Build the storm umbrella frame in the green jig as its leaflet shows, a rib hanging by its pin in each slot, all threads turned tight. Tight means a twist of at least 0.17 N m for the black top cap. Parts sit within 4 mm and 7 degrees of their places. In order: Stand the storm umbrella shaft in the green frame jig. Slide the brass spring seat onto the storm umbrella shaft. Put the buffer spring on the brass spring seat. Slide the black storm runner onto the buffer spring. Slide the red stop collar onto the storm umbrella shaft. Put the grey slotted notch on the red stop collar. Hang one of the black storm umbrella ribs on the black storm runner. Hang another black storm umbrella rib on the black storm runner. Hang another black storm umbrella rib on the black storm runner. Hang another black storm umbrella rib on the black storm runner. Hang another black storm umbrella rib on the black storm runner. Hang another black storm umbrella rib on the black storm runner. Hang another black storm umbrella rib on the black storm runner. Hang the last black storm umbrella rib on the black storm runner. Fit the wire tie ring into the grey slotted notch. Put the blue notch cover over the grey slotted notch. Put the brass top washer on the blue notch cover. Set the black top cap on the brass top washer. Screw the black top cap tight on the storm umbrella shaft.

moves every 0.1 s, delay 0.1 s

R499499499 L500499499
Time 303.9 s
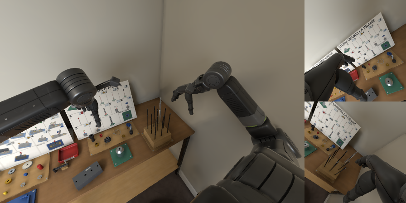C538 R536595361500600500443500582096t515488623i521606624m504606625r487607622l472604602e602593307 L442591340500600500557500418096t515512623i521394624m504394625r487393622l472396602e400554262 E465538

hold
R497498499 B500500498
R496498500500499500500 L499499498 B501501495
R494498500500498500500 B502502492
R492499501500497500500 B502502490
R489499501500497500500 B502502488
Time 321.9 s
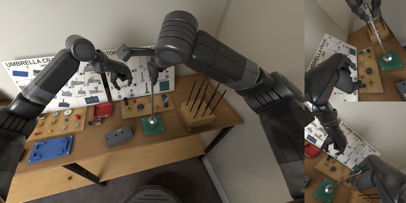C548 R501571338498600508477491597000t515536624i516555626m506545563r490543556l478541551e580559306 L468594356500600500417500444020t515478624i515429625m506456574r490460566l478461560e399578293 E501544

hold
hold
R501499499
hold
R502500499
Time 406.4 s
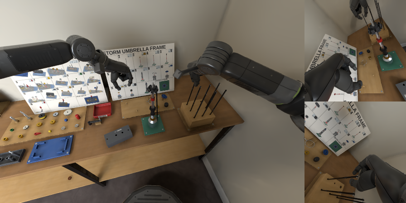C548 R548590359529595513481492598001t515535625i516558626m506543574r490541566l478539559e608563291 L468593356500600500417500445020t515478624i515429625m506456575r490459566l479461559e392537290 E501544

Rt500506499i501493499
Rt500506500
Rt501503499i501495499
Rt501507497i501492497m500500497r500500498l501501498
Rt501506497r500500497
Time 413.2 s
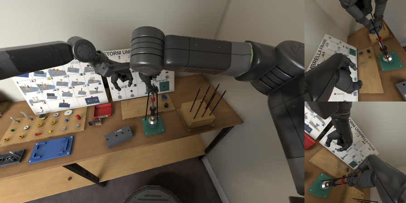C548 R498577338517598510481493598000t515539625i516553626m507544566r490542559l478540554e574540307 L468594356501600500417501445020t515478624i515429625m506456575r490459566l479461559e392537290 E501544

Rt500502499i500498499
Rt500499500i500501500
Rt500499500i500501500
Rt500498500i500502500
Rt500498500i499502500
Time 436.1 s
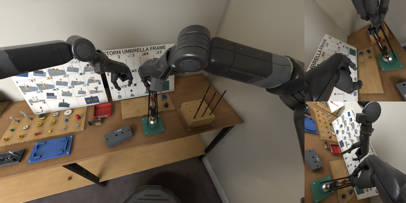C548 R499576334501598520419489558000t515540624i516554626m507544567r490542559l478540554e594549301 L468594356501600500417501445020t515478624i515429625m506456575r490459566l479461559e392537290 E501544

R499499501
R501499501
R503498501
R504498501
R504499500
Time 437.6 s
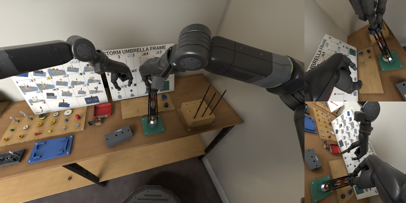C548 R499576335501598520419489558000t515538624i516556626m507544567r490542559l478540554e595549300 L468594356501600500417500445020t515478624i515429625m506456575r490459566l479461559e392537290 E501544

Rt500497500i500503500
Rt500494500i499506500m500500502r500500502l500500502
Rr500498503l500499504
Rm500500502r500498504
Rm500500502l501499503
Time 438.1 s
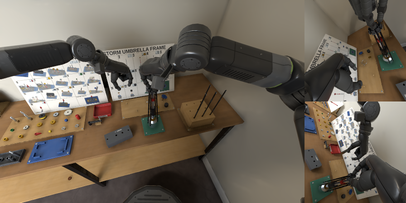C548 R499576335501598520419489558005t515532624i515562626m507544569r490540562l478539557e595549300 L468594356501600500417500445020t515478624i515429625m506456575r490460566l479461559e392537290 E501544

Rm500500502r500500502
Rm500500502r500500502l500500502
R501497499m500500502l500500501
R501493499m500500502r500500502
R503489500500501501500m500500502
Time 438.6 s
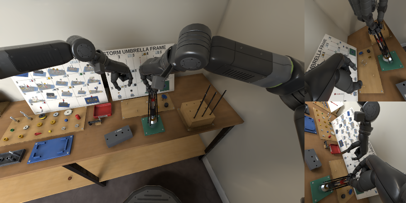C548 R500575335501598520419489558006t515532624i515562626m507543572r490540565l479539559e595549300 L468594356501600500417500445020t515478624i515429625m506456575r490459566l479461559e392537290 E501544

R507486501500502502500m500500502e507492496
R516486503498505503500
R526489506497508504500
R537494510495512506500
R544501512494514508500
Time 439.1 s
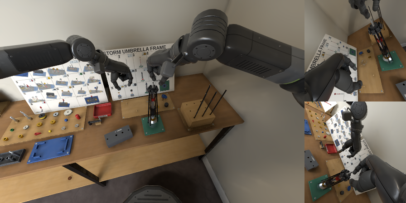C548 R509570338498599517427487567006t515532624i515562626m507543574r490540566l479539559e602547296 L468593356501600500417501445020t515478624i515429625m506456575r490460566l479461559e392537290 E501544

R548504513494515509500
R550506513494516509500
R550506513494516509500
R550506513493516509500e527507472
R550506513493516508500e524505473
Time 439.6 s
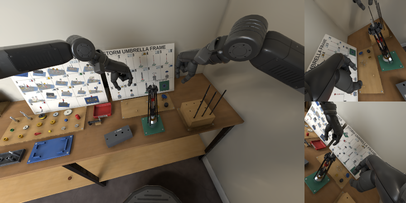C548 R533573345485599508450486586006t515532624i515562626m507543574r490540566l479539559e618553282 L468594356500600500417500445020t515478624i515429625m506456575r490459566l479461559e392537290 E501544

R549506513494516508500e521505474
R548507513494516508500e518506476
R547507513494516508500e515505478
R542507511494514508500e512504481
R535509508495511506500
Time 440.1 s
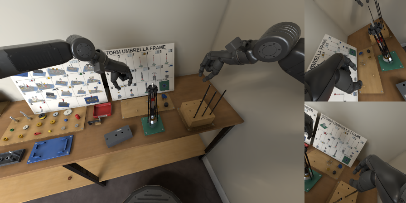C548 R556577351472596503477491597006t515532624i515562626m507543574r490540566l479539559e626556271 L468593356500600500417500445020t515478624i515429625m506456575r490459566l479461559e392537290 E501544

R524508506497508504500
R513508503499505502500
R505504501
R501502499
R500499499500500500500
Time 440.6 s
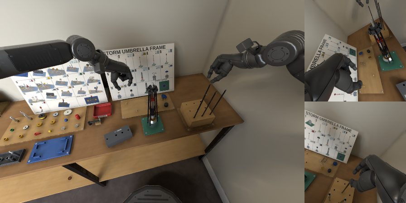C548 R563581353468595502485492599006t515532624i515562626m507543574r490540566l479539559e628557267 L468593356500600500417500445020t515478624i515429625m506456575r490460566l479461559e392537290 E501544

hold
hold
R499499499
hold
R498499499
R498499499
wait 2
R500500497
R500502495
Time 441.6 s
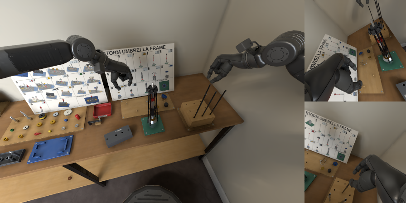C548 R562581353468595502485493599006t515532624i515562626m507543574r490540566l479539559e628557267 L468593356500600500417500445020t515478624i515429625m506456575r490459566l479461559e392537290 E501544

R501504492
R502507491
R502514493
R500519497
R499518500499500500500
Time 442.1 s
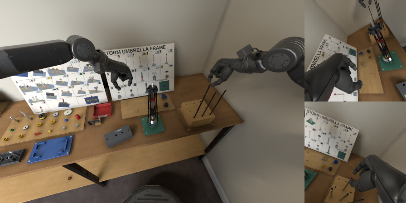C548 R563585350468595502485492599006t515532624i515562626m507543574r490540566l479539559e630559264 L468593356500600500417500445020t515478624i515429625m506456575r490460566l479461559e392537290 E501544

R499512501
R499506500
hold
hold
Rt500502500i501495499
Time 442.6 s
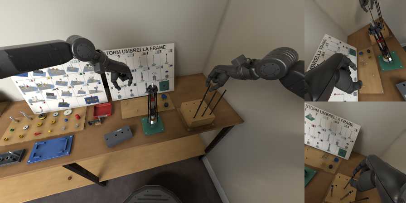C548 R563590351468595502485493599006t515532624i515562626m507543574r490540566l479539559e630560264 L468593356500600500417500445020t515478624i515429625m506456575r490459566l479461559e392537290 E501544

Rt500505500i501493500
hold
Rt500504500i500495500
Rt500504500i501494499
Rt500504500
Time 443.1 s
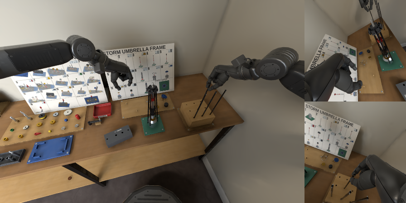C548 R563590351468595501485493599000t515537624i516554626m507543574r490540566l479539559e630560264 L468593356500600500417500445020t515478624i515429625m506456575r490459566l479461559e392537290 E501544

Rt500501500i500498500
Rt500504498i500496498m500500499r500501499l500500499
Rt501505498i501494498m500500497r500500497l501500497
Rt500507498i501493498
Rm500500497r500500497
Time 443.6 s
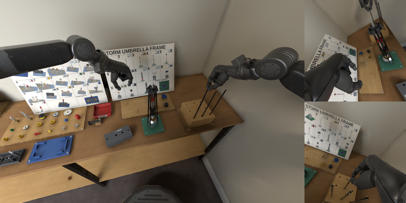C548 R563590351468595502485493599000t515538624i516553626m507544571r491540564l479539557e630560264 L468593356500600500417500445020t515478624i515429625m506456575r490459566l479461559e392537290 E501544

Rm500500497r500500497l500500498
R500496499t501506498m500500497
R500490499
R500480499m500500498r499501498l500501499
R499468499
